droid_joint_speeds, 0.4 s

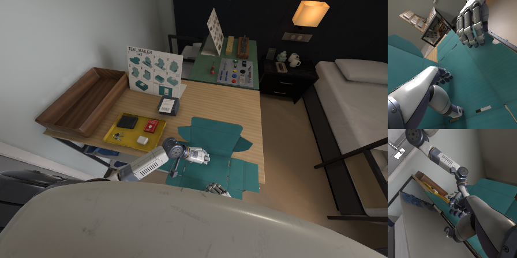R joints -41 13 -12 96 126 -47 -139, 211 -46 881, 44 60 -67, 39 54 75, 37, tips 15 23 124, 21 74 125, 4 75 125, -12 77 122, -28 80 109. L joints 1 26 -39 109 41 -59 -51, 356 45 897, 19 1 -98, -8 100 -1, 80, tips 14 0 125, 20 -96 125, 4 -94 125, -12 -95 122, -27 -96 107. Torso joints 904. Base. Head 11 57. Camera 114 13 1602, 53 11 -84, 20 -98 0

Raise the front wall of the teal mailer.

[0.01, 0.00, 0.00, 0.00, 0.00, 0.00, 0.01, 0.54, 0.000, 0.000, 0.000, 0.000, 0.000, 0.000, 0.000, 0.000, 0.000, 0.000, 0.000, 0.000, 0.000, 0.000, 0.000, 0.00, 0.00, 0.00, 0.00, 0.00, 0.00, 0.00, 0.18, 0.000, 0.000, 0.000, 0.000, 0.000, 0.000, 0.000, 0.000, 0.000, 0.000, 0.000, 0.000, 0.000, 0.000, 0.000, -0.001, 0.000, 0.000, 0.000, 0.00, 0.00]
